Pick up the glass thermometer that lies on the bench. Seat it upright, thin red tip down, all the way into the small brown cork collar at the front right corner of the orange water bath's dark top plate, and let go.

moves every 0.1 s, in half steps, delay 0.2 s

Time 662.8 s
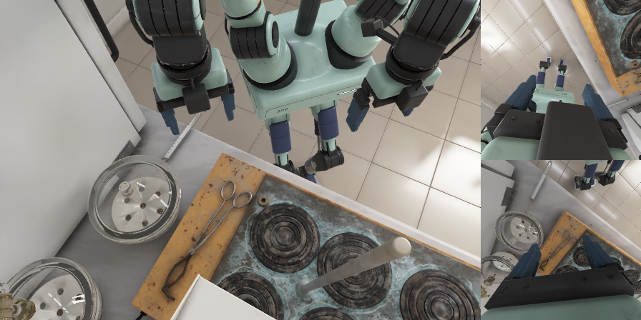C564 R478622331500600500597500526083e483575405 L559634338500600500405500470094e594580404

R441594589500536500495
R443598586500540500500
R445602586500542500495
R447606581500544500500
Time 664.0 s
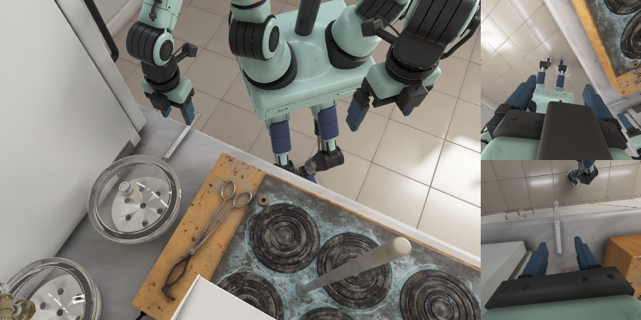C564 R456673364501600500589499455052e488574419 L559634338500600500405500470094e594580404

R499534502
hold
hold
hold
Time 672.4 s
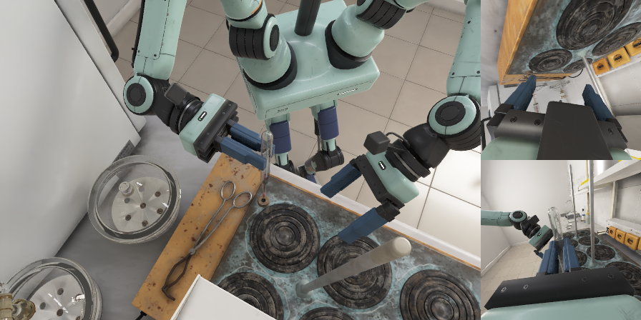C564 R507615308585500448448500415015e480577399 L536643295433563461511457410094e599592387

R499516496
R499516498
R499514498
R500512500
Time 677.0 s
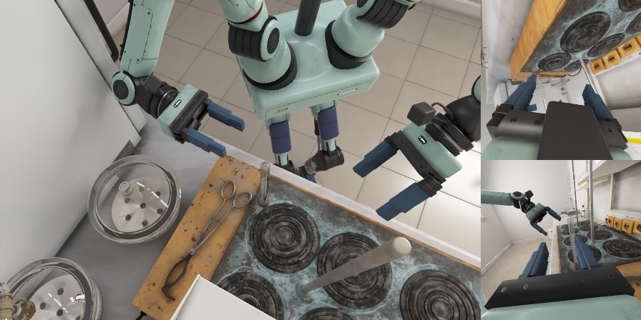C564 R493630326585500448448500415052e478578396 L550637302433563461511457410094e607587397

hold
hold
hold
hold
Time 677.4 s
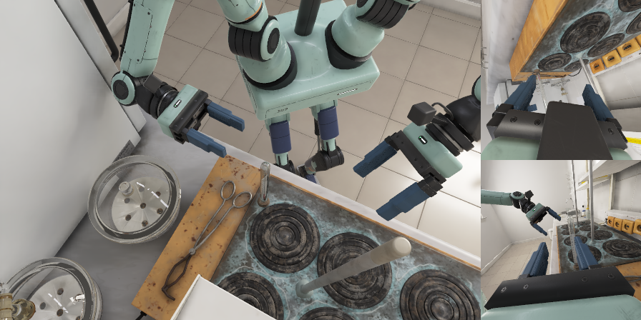C564 R493630325585500448448500415052e478578396 L550637302433563461511457410094e607587397

hold
hold
hold
hold
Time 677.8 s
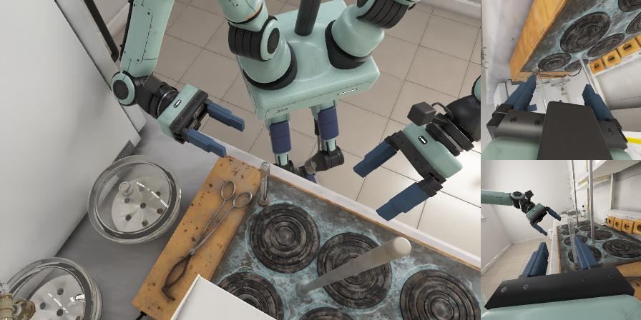C564 R493630325585500448448500415052e478578396 L550637302433563461511457410094e607587397

done
